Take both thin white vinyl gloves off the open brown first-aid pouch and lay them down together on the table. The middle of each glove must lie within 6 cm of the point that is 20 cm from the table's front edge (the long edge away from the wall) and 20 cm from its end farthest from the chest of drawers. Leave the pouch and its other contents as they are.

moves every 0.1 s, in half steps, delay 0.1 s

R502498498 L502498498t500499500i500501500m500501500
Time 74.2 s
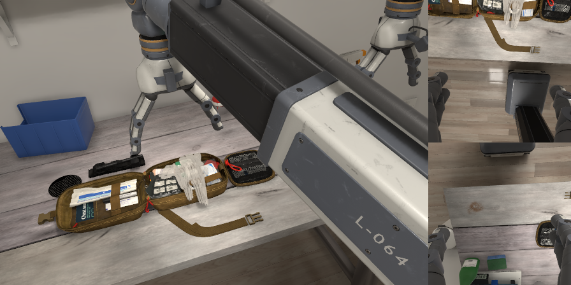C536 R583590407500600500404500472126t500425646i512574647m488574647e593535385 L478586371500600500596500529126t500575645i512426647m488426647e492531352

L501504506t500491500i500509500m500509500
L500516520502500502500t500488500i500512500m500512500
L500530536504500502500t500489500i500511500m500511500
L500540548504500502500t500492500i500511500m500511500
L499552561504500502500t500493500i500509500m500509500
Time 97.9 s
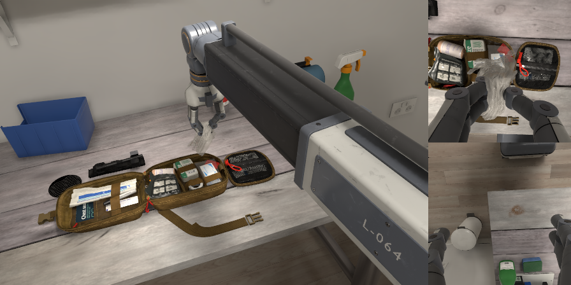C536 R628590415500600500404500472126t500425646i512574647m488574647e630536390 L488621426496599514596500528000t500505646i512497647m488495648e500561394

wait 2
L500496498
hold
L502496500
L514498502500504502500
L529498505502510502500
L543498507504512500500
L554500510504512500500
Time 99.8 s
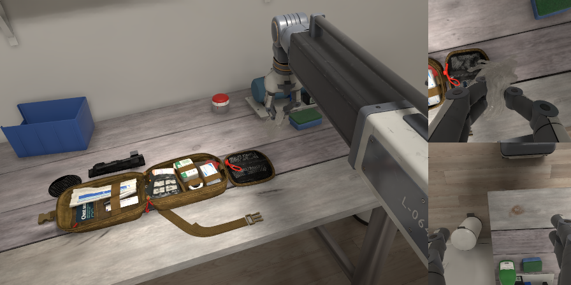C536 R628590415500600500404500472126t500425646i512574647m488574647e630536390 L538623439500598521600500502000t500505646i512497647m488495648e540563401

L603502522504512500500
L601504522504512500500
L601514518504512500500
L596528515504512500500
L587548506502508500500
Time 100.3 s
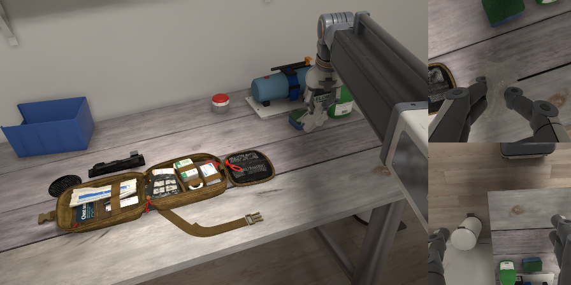C536 R628590415500600500404500472126t500425646i512574647m488574647e630536390 L565626445502597524600500491000t500505646i512498647m488495648e561565405

L572568497
L551582488
L532586482
L513580478
L506570479
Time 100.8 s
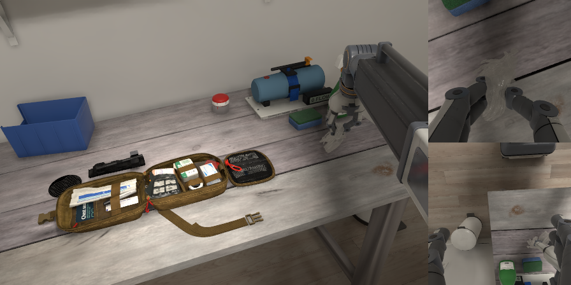C536 R628590415500600500404500472126t500425646i512574647m488574647e630536390 L580646443502597524599501489000t500505646i512498647m488495648e575581405

L500556482
L498546484
L497532488
L497520492
L499508494
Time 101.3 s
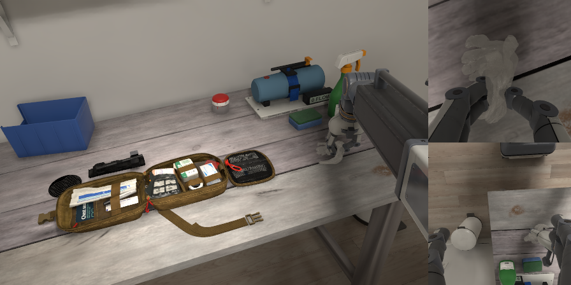C536 R628590415500600500404500472126t500425646i512574647m488574647e630536390 L580659440502597524599500489000t500505646i512498647m488495648e576594401

hold
hold
hold
hold
hold
L498496500
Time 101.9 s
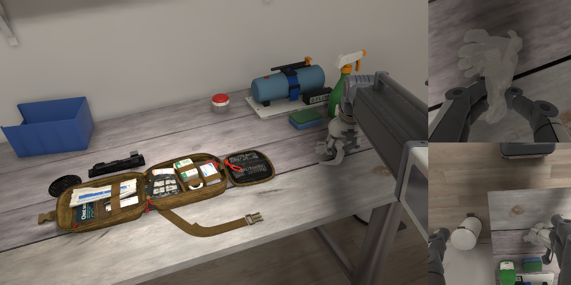C536 R628590415500600500404500472126t500425646i512574647m488574647e630536390 L580660439502597524599500489000t500505646i512498647m488495648e576595400

hold
hold
hold
hold
hold
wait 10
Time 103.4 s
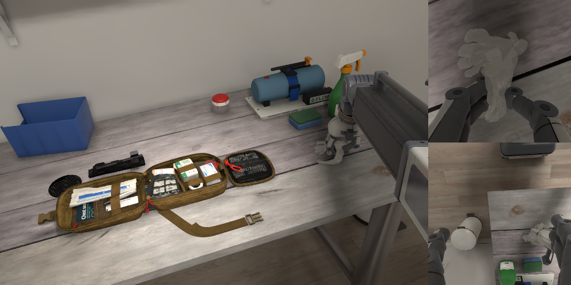C536 R628590415500600500404500472126t500425646i512574647m488574647e630536390 L579660440502597524599500489000t500505646i512498647m488495648e575595401

hold
hold
hold
hold
hold
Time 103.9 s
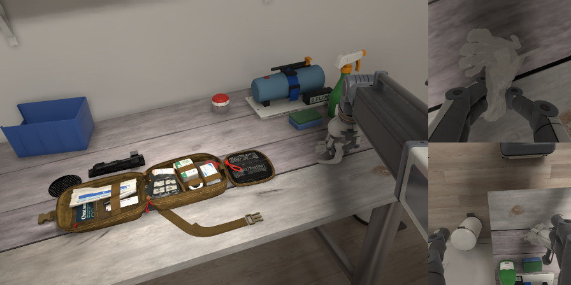C536 R628590415500600500404500472126t500425646i512574647m488574647e630536390 L579660440502597524599500489000t500505646i512498647m488495648e575595401

hold
hold
hold
hold
hold
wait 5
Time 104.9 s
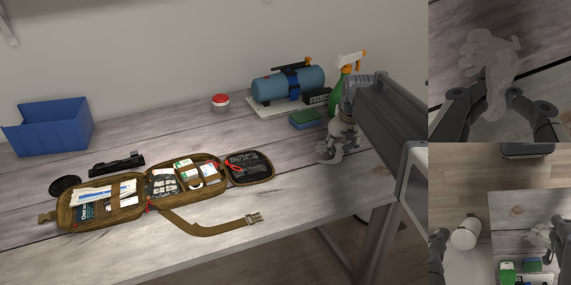C536 R628590415500600500404500472126t500425646i512574647m488574647e630536390 L579660440502597524599500489000t500505646i512498647m488495648e575595401

hold
hold
hold
hold
hold
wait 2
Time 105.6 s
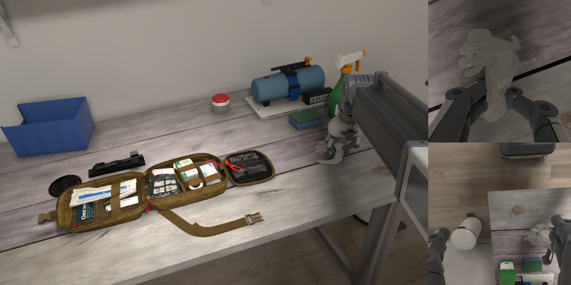C536 R628590415500600500404500472126t500425646i512574647m488574647e630536390 L579660440502597524599500489000t500505646i512498647m488495648e575595401

Lt500479487i500515492m500519490
Lt500498496i500497498m500500497
Lt500520500i500478500m500483499
Lt500527500i500471500m500477499
Lt500529501i500471501m500477500
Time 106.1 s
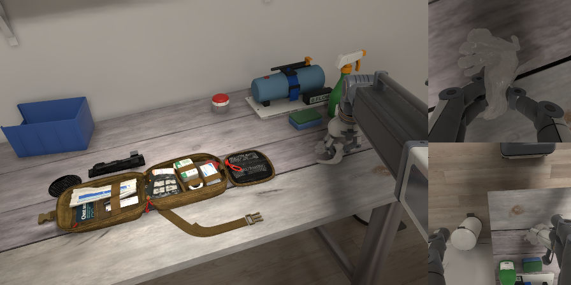C536 R628590415500600500404500472126t500425646i512574647m488574647e630536390 L579660440502597524599500489007t500513645i512488646m488489646e575595401

Lm500481500
Lt500507500i500492500
Lm500494500
hold
hold
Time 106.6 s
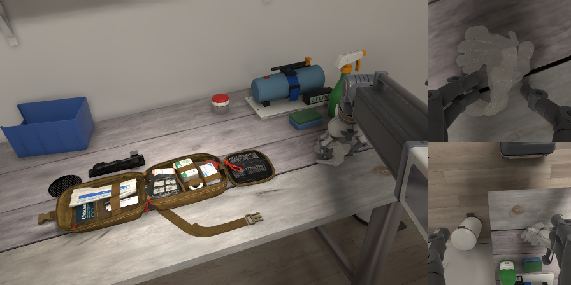C536 R628590415500600500404500472126t500425646i512574647m488574647e630536390 L579660440502597524599500489052t500535646i512466646m488466646e575595401

L500492498
L500482498
L500464496
L499448494
L497432490
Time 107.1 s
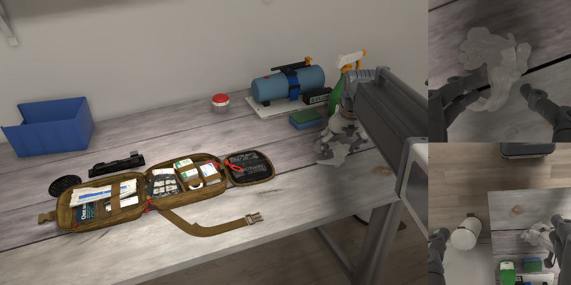C536 R628590415500600500404500472126t500425646i512574647m488574647e630536390 L579656439502597524599500489052t500535646i512466646m488466646e575592400

L494418485
L489408473
L483408460
L480418452
L480434450
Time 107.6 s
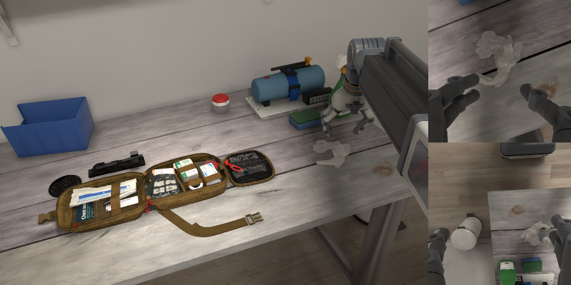C536 R628590415500600500404500472126t500425646i512574647m488574647e630536390 L577634433502597524599500489052t500535646i512466646m488466646e573574395

L483452458
L486468467
L491480479
L497490488
hold
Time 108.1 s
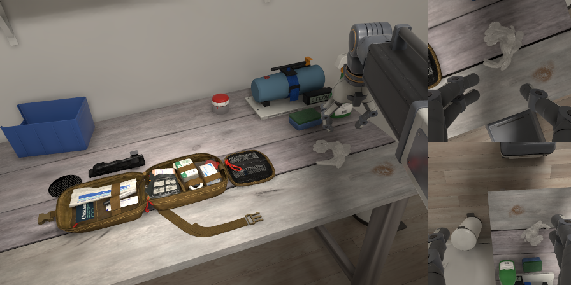C536 R628590415500600500404500472126t500425646i512574647m488574647e630536390 L573625425502597524599500489052t500535646i512466646m488466646e570565385

hold
hold
hold
hold
hold
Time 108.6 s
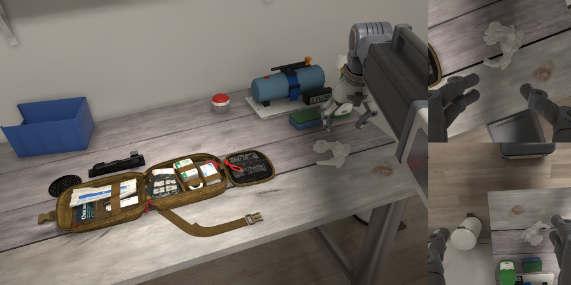C536 R628590415500600500404500472126t500425646i512574647m488574647e630536390 L573625425502597524599500489052t500535646i512466646m488466646e570565385

hold
hold
hold
hold
hold
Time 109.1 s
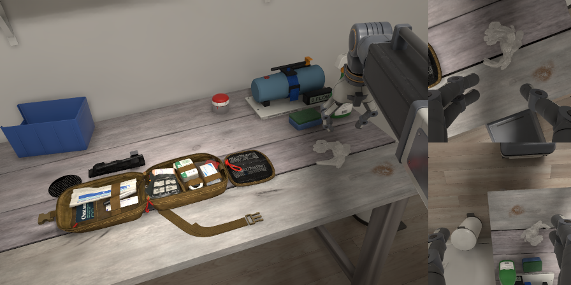C536 R628590415500600500404500472126t500425646i512574647m488574647e630536390 L573625425502597524599500489052t500535646i512466646m488466646e570565385

done
